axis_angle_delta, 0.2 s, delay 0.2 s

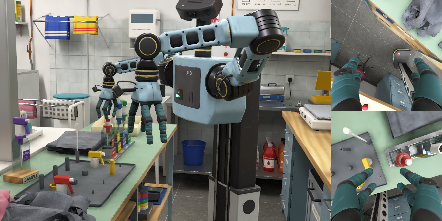R 227 -591 238, 3 -8 -100, -80 -60 2, 54, tips 19 -36 131, 19 35 131, -19 31 131, -19 -32 131. L 428 368 362, 0 0 -100, 0 -100 0, 112, tips 19 66 131, 19 -66 131, -19 -66 131, -19 66 131. Base. Camera 848 1353 599, -43 -89 -16, -90 43 2

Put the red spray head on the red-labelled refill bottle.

right position: 7.5 9.1 -2.9; rotation: 0.30 0.12 0.95 4.3; gripper: 6.4; thumb: 0.0 -0.5 0.0; index: 0.0 0.6 0.0; middle: 0.0 0.9 0.0; ring: 0.0 -0.8 0.0
left position: 0.1 0.0 0.0
base: 0.0 0.0 0.0
